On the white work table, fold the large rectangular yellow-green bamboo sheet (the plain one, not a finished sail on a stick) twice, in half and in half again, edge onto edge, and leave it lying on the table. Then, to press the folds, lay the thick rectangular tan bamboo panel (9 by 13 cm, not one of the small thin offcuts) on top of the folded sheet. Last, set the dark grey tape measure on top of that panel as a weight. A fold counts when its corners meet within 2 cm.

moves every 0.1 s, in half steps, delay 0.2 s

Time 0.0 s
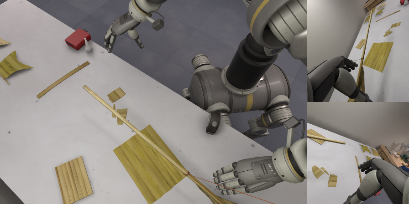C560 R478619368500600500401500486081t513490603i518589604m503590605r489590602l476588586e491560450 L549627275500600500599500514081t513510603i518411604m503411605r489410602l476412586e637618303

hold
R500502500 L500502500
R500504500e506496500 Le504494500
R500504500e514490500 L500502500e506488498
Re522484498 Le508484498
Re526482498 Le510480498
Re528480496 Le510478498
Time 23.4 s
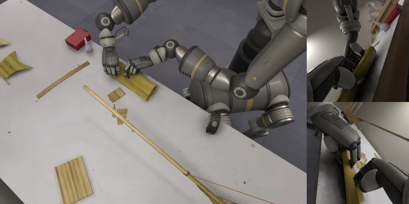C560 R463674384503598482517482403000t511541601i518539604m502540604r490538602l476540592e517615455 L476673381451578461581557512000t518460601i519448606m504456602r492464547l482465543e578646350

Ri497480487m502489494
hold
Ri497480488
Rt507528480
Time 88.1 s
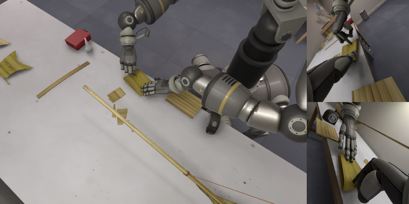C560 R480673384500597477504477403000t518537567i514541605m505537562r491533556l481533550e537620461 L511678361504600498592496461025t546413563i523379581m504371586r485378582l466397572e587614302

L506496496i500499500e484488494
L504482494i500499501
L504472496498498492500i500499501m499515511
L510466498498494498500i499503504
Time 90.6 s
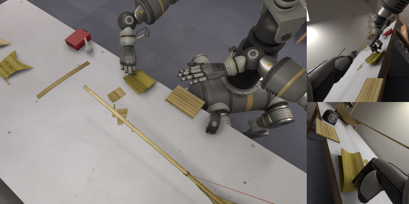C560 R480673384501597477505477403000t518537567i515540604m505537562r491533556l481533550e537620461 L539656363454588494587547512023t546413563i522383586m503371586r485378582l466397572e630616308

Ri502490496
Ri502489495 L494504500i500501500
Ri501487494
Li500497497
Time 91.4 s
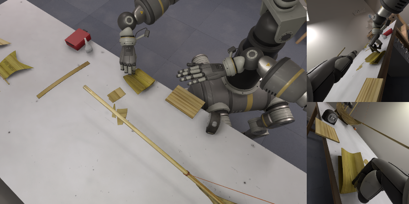C560 R479673384501597477504477403000t518537567i515535602m505537562r491533556l481533550e536620460 L539657363454588494588547512025t546413563i522380583m503371586r485378582l466397572e630617308

Lt519531519i497515513m500511510r501506506l501501502
Ri502494497 Lt508557534i496522517m500523516r502513511l504506506
Lt477575537i497522515m500527515r503520515l506508509
Ri501494497 Lt450571524i498515509m500522509r503521513l508513511
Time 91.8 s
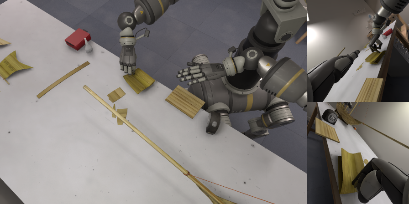C560 R480673384501597477504477403000t518537567i515535602m505537562r491533556l481533550e536620460 L539657363454588494588547512033t561429574i520389591m503378592r486381585l467397573e630617308

Lt458544510m500515505r502515508l506509507
Ri501495497 Lt473523499i499506502m500510502r501512505
Lt490509498m500507501
Lt495505498i500502501l501501501
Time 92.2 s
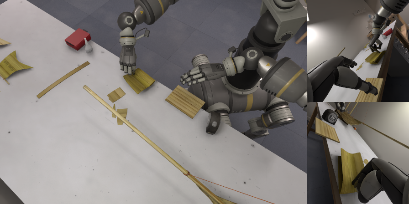C560 R479673384500597477504477403000t518537567i516535603m505537562r491533556l481533550e536620460 L539657363454588494588547512081t518506605i518409603m503407605r489405601l475411585e630617308

Ri500496498
Lr500501500
hold
Ri501495498 L500504500500500502500t499493501i500503501m500502500r500503500l500502501
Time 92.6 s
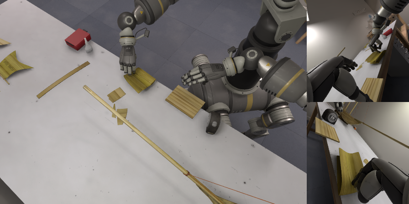C560 R479673384500597478504478403000t518537567i517533601m505537562r491533556l481533550e536620460 L539657363454588494588547512081t513510603i518410604m503410605r489410602l476412586e630617308

Ri499497499 L504508500498498506500t500489501i500506501m500506500r500506500l500504502
L510514498496494512500t500487501i500509501m500509500r500509500l500506503
Ri500499499 L516522496494492522500t500488500i500510500m500511500r500510500l500507503
Ri500499499 L522528496494490528500t500488500i500510500m500511500r500511500
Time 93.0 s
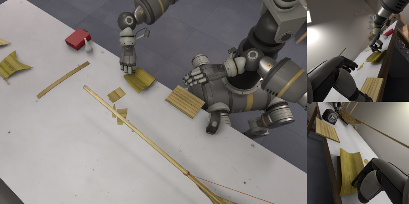C560 R480673384501598478504478403000t518536568i516533602m505537562r491533556l481533550e536620461 L540658363449586491585551513072t513501604i518417605m503416605r489416602l476416588e632617310

Ri499499499 L524530498494488530500t500488500i500510500m500511500r500511500l500505502
Ri499500500 L524530498492488530500t500494500i500510500m500511500r500511500l500507502
Ri499501500 L524530496492488530500t500494500i500510500m500511500r500510500l501509502
L520532496492490530500t500492500i500503500m500501500r500504500l501509501
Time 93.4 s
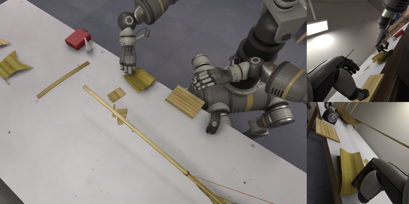C560 R480673384501597478504478403000t518537567i516533601m505537562r491533556l481533550e536620461 L545663362433572482570570517046t513488604i518430605m504429605r489429602l476423591e639619317

Ri498501500 L514534496492492532500t500502500m500499500l500505500
L506534494490494532500t499500500i500502500m500502500r500502500
L500536494490498532500t500491498i500507499m500505499l500503500
Ri499500500 L494536492490500530500t500501500i500501500m500501500r500501500l500501500
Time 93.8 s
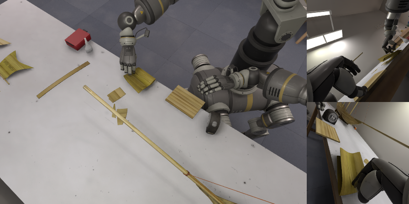C560 R480673384501598478504478403000t518537567i516533601m505537562r491533556l481533550e536620461 L549671360417549473547587515039t512485604i518434605m504434605r489435602l477432591e638624324

L490532488492500526500t500501500i500501500m500502500r500501500l500502500
L486526484494500520500
Ri499499500 L480514478496500510500l500501500
L478506476
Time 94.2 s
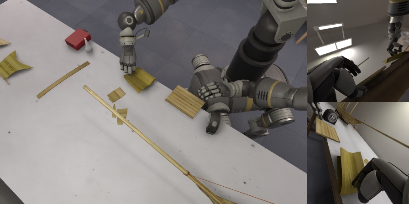C560 R480673384501598478504478403000t518537567i516533601m505537562r491533556l481533550e536620461 L547676358410533471531595510035t512484604i518437605m504436605r490436602l477434592e631629330

Ri500499500 L482502478
L486502484
L490502492
hold
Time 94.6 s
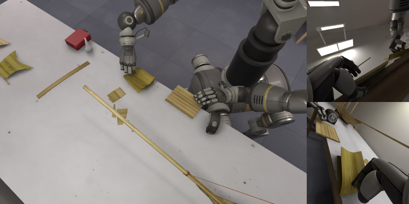C560 R479673384501598478504478403000t518537567i516532601m505537562r491533556l481533550e536620461 L543676354409531471530595510035t512485604i518437605m504437605r490436602l477434592e628629328

hold
Ri499500500 L498500500
hold
Lt500498500i500502500m500502500r500502500l500503500
Lt500496500i500505500m500505500r500505500l500506500
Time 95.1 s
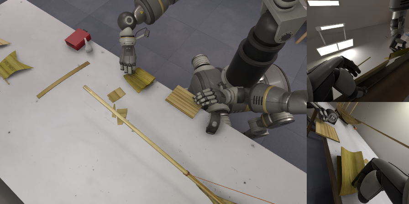C560 R479673384501598478504478403000t518537567i516532600m505537562r491533556l481533550e536620460 L543676353410532471530595510035t512485604i518437605m504437605r490436602l477434592e628629327

hold
Lt500496500i500505500m500505500r500505500l500505500
Lt500497500i500505500m500505500r500505500l500505500
Ri499501500 Lt500497500i500505500m500505500r500505500l500505500
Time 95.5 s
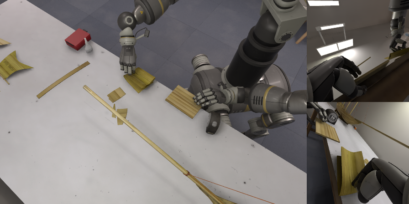C560 R479673384501598478504478403000t518537567i516532600m505537562r491533556l481533550e536620460 L543676353410532471530595510026t512481604i518442605m504442605r490441602l477440592e628629327

Lt500497500i500505500m500505500r500505500l500505500
Lt500497500i500505500m500505500r500505500l500505500
Ri499500501 Lt500496500i500505500m500505500r500505500l500505500
Lt500496500i500505500m500505500r500505500l500505500
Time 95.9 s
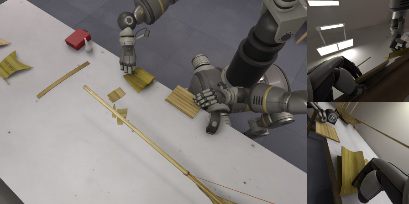C560 R479673384501598478504478403000t518537567i516532600m505537562r491533556l481533550e536620460 L543676353410532471530595510017t513478604i517448605m504448605r490447602l476447592e628629327

Ri500499500 Lt500496500i500505500m500505500r500505500l501505500
Lt500496500i500505500m500505500r500505500l501505500
Lt500496501i500506500m500500499r500505500l500505500
Ri499500500 Lt500496500i500502500m500499499r500501500
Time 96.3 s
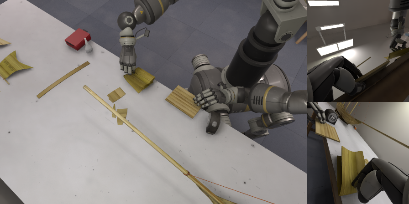C560 R479673384501598478504478403000t518537567i516531600m505537562r491533556l481533550e536620460 L543676353410531471530595510007t513473604i518453606m504453606r489453602l477453592e628629327

Lt500497499i500503499m500503499r500502499l500504500
Lt502482492i499513494m500508498r501504498l500504500
Lt504469483i498520489m500511495r501506497
Lt506463477i498523487m501512494r501506497
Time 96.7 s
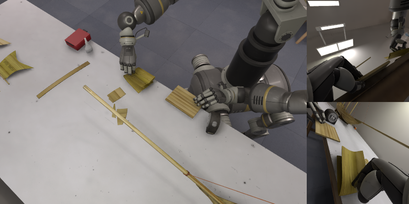C560 R479673384500598478504478403000t518537567i516531600m505537562r491533556l481533550e536620460 L543676353409531471530595510003t513471604i518455606m503454605r489454602l476458592e628629327

Li498523486
Lt505464477i497525486m501513493l501501500
L498502500t505464478m498514493r500504498
Ri500499500 L498492500500500500500
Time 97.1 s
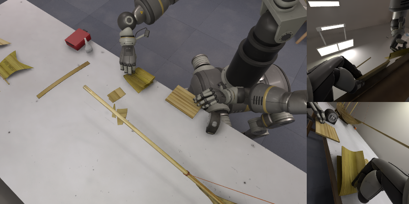C560 R479673384501598478504478403000t518537567i516531600m505537562r491533556l481533550e536620460 L543676353409530471529595509001t513469603i518455606m505454605r490456602l476459592e628629327

L498478500500500502500r501504498l501502499
L498460500498500504500
L496448500498500506500
L492446502498500508500i497526485m498513492r500501500
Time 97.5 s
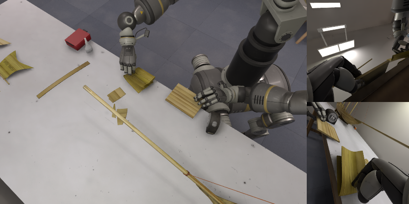C560 R479673384501598478504478403000t518537567i516531600m505537562r491533556l481533550e536620460 L543669353408527471526596508000t515467603i518455606m507456605r490457601l477461591e629628325

L482448504498502506500t503467480i497527485m498514492
Ri499501500 L470452506498506504500
L460460508498508504500i497528484m502513493r500503499
Ri499501501 L452466510500508504500
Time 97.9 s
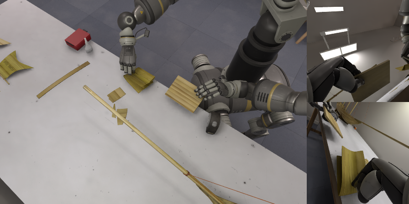C560 R479673384500598478504478403000t518537567i516531600m505537562r491533556l481533550e536620460 L539657354407523473522597506000t515466603i518454606m502457605r490457601l477461591e630625321

L452472510500508502500
L462478506498506502500
L476486504500504500500t502468480
L486494502
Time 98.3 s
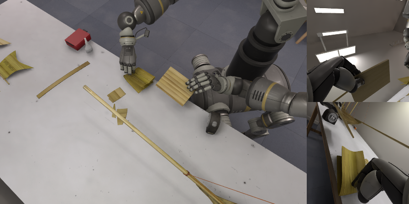C560 R479673384501598478504478403000t518537567i516531600m505537562r491533556l481533550e536620460 L530651356405521477520598505000t515466603i518454606m502457605r490458601l477461591e625626319

L494500502500502500500
hold
Ri499502500 Lt501468481m502513492
Ri499502501 L494504500
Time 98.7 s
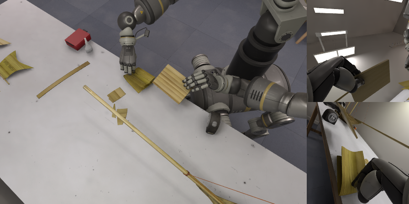C560 R479673384501598478504478403000t518537567i516531601m505537562r491533556l481533550e536620461 L529651357405521479520598505000t515466603i518454606m502457605r490458601l477461591e625626318

Ri498503501 L484504504
L472506510498502502500
L454508516496504504500
Ri499502501 L442508521496506504500
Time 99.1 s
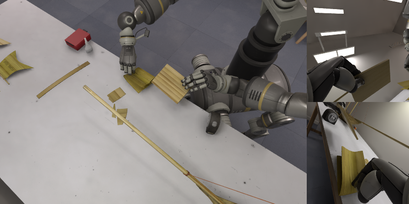C560 R479673384500598478504478403000t518537567i516532600m505537562r491533556l481533550e536620461 L527651358404520479520598504000t515467603i518454606m504456606r490458601l477461591e622627320

L436508525496506504500t500468481i497529483m500514491r501502500
Ri499501501 L440512525496504504500
L448518521496504502500
L460524516498504500500
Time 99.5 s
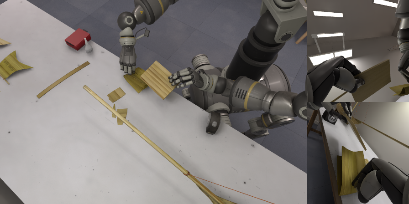C560 R479673384501598478504478403000t518537567i516532600m505537562r491533556l481533550e536620461 L514653363403516482516599500000t515467603i518454606m504456606r490458602l477461591e612632325

Ri499500501 L472528512502502498500
L480532510
L484532510504500496500t499468481
L486532508504500494500
